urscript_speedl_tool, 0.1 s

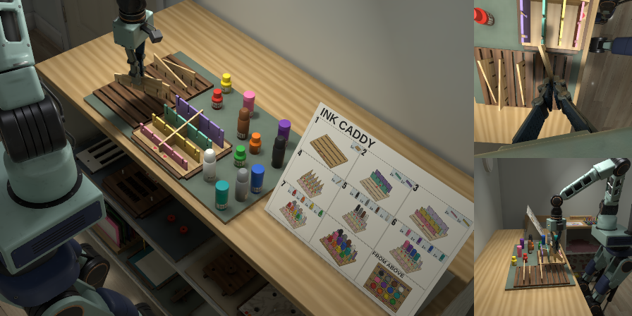R -215 969 1239, 0 100 1, -44 0 -90, 4. Base. Camera 1910, 4 71 70, 100 -5 0

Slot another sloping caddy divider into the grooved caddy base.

speedl(in_tool([0.202, 0.103, -0.012, -0.05, -0.01, -1.27]), a=5)
rq_move(255)
set_base([0.000, 0.000, 0.00])
